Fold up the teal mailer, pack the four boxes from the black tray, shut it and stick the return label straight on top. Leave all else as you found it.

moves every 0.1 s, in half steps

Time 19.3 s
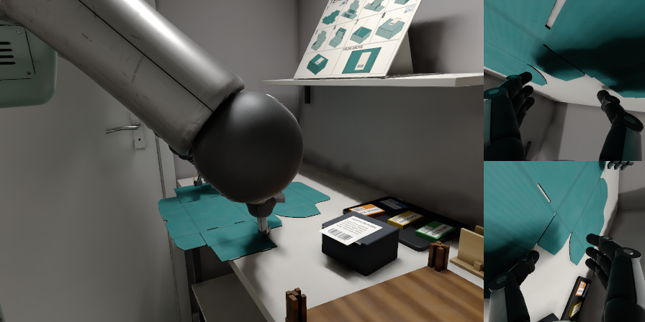C515 R512590445521564574517423562076t500449645i523543647m500543647r477543647e500517319 L480593530557570543423527558104t500563644i523442646m500442646r477442646e387487522

Rt500495499
Rt500497499 Lt500498501
Rt500498500
Rt500499500
Rt500501500 L499500498
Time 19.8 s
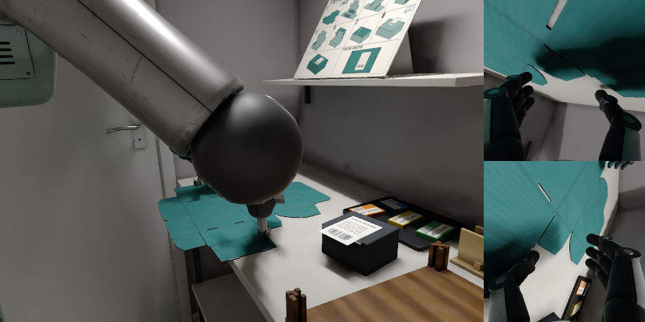C515 R512590445521564574518423562075t500450644i523543647m500543647r477543647e500518318 L480593530557570543423527558101t500560645i523442646m500442646r477442646e387487522

Rt500501500
R499500496t500502501
Rt500502501
Rt500503501
R508482498504498499500t500503500 L492486488500502500500
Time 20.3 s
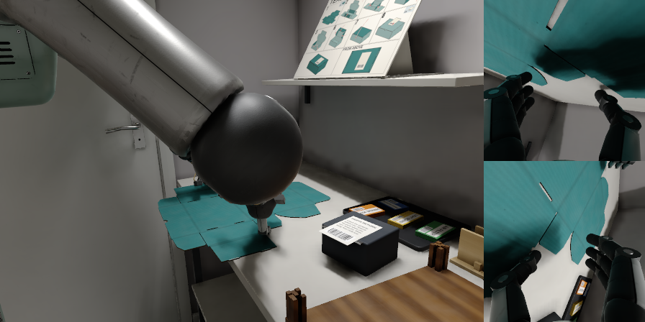C515 R512590444521564574517423562072t500453645i523543647m500543647r477543647e500518318 L480593529557570543423527558100t500560645i523442646m500442646r477442646e387487522

R522450498508492500500 L476462467499506504500e478470511
R532440497516486499500t500502500 L460454447499512511500
R536460494522482498500 L451472431498520515500
R531482493527478498500 L444492423497524520500
